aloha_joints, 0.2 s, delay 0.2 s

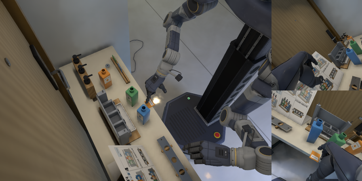R joints 86 30 -129 119 2 -68 57, 361 -80 50, -5 20 -98, 100 2 -4, 71, tips 15 -12 123, 15 104 124, 6 44 74, -10 40 66, -22 39 60. L joints 20 18 29 112 67 -104 -54, 438 265 254, 44 -37 -82, -63 53 -57, 26, tips 15 -19 124, 15 -75 125, 6 -43 74, -10 -41 66, -21 -39 60. Torso joints 630. Base. Camera 707 345 1058, -23 -44 -87, -87 49 -1
[0.349, 0.318, 0.500, 1.961, 1.172, -1.816, -0.947, 0.27, 0.015, -0.019, 0.124, 0.015, -0.075, 0.125, 0.006, -0.043, 0.074, -0.010, -0.041, 0.066, -0.021, -0.039, 0.060, 1.495, 0.528, -2.257, 2.069, 0.038, -1.183, 0.994, 0.74, 0.015, -0.012, 0.123, 0.015, 0.104, 0.124, 0.006, 0.044, 0.074, -0.010, 0.040, 0.066, -0.022, 0.039, 0.060, 0.630, 0.000, 0.000, 0.000]

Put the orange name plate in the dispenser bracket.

[0.349, 0.318, 0.500, 1.960, 1.171, -1.816, -0.948, 0.27, 0.015, -0.018, 0.124, 0.014, -0.076, 0.125, 0.006, -0.043, 0.075, -0.010, -0.041, 0.066, -0.021, -0.039, 0.060, 1.374, 0.557, -2.079, 2.027, 0.282, -1.208, 0.762, 0.46, 0.015, 0.008, 0.124, 0.015, 0.089, 0.126, 0.006, 0.044, 0.074, -0.010, 0.040, 0.066, -0.021, 0.039, 0.060, 0.630, 0.000, 0.000, 0.000]
